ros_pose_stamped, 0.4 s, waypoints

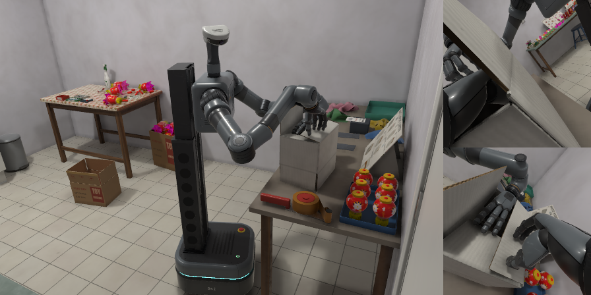R 512 -147 278, 3 4 -100, 54 84 5, 47, tips 17 13 124, 26 74 124, 6 80 124, -16 80 121. L 482 -10 172, -18 -37 -91, 43 80 -41, 52, tips 25 -81 95, 33 -143 96, 6 -156 97, -22 -144 97. Base. Camera 326 -1570 820, -15 90 -40, 99 14 -5
right_pose: {position: {x: 0.5116, y: -0.1468, z: 0.2777}, orientation: {x: 0.284, y: 0.958, z: 0.021, w: 0.009}}
right_gripper: {position: 0.0474}
right_thumb: {thumb_x: 0.0166, thumb_y: 0.0130, thumb_z: 0.1238}
right_index: {index_x: 0.0260, index_y: 0.0739, index_z: 0.1243}
right_middle: {middle_x: 0.0056, middle_y: 0.0800, middle_z: 0.1244}
right_ring: {ring_x: -0.0156, ring_y: 0.0803, ring_z: 0.1208}
left_pose: {position: {x: 0.4820, y: -0.0102, z: 0.1725}, orientation: {x: -0.238, y: -0.948, z: 0.208, w: 0.044}}
left_gripper: {position: 0.0520}
left_thumb: {thumb_x: 0.0251, thumb_y: -0.0812, thumb_z: 0.0947}
left_index: {index_x: 0.0334, index_y: -0.1431, index_z: 0.0958}
left_middle: {middle_x: 0.0056, middle_y: -0.1562, middle_z: 0.0967}
left_ring: {ring_x: -0.0219, ring_y: -0.1441, ring_z: 0.0970}
base: {forward: 0.0000, left: 0.0000, turn_left: 0.000}

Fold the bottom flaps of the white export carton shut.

right_pose: {position: {x: 0.5116, y: -0.1490, z: 0.2725}, orientation: {x: 0.283, y: 0.959, z: 0.015, w: 0.009}}
right_gripper: {position: 0.0679}
right_thumb: {thumb_x: 0.0177, thumb_y: -0.0038, thumb_z: 0.1234}
right_index: {index_x: 0.0268, index_y: 0.0797, index_z: 0.1251}
right_middle: {middle_x: 0.0056, middle_y: 0.0799, middle_z: 0.1244}
right_ring: {ring_x: -0.0155, ring_y: 0.0805, ring_z: 0.1208}
left_pose: {position: {x: 0.4815, y: -0.0104, z: 0.1717}, orientation: {x: -0.237, y: -0.945, z: 0.219, w: 0.050}}
left_gripper: {position: 0.0485}
left_thumb: {thumb_x: 0.0304, thumb_y: -0.0832, thumb_z: 0.0875}
left_index: {index_x: 0.0336, index_y: -0.1426, index_z: 0.0964}
left_middle: {middle_x: 0.0056, middle_y: -0.1539, middle_z: 0.1003}
left_ring: {ring_x: -0.0223, ring_y: -0.1437, ring_z: 0.0974}
base: {forward: 0.0002, left: 0.0000, turn_left: -0.001}
